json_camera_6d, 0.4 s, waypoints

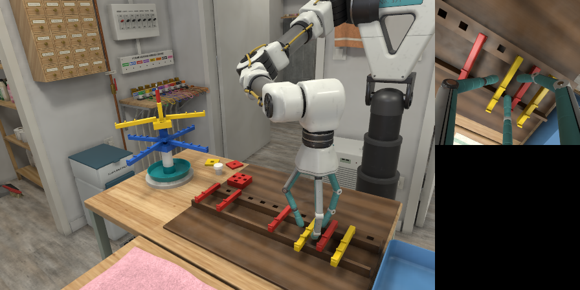R 214 184 673, 7 92 38, 79 18 -59, 40, tips 0 -26 200, 23 13 199, -23 13 199. Base. Camera 1339, -7 -92 -38
{"arm": {"position": [0.214, 0.184, 0.673], "rotation": [0.612, -0.338, 0.715, 0.787, 0.178, -0.590], "gripper": 0.040, "thumb": [0.000, -0.026, 0.200], "index": [0.023, 0.013, 0.199], "middle": [-0.023, 0.013, 0.199]}, "base": [0.000, 0.000, 0.000]}

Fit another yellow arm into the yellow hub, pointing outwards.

{"arm": {"position": [0.215, 0.194, 0.678], "rotation": [0.612, -0.336, 0.716, 0.787, 0.178, -0.590], "gripper": 0.026, "thumb": [0.000, -0.018, 0.199], "index": [0.017, 0.010, 0.199], "middle": [-0.016, 0.009, 0.199]}, "base": [0.000, 0.000, 0.000]}
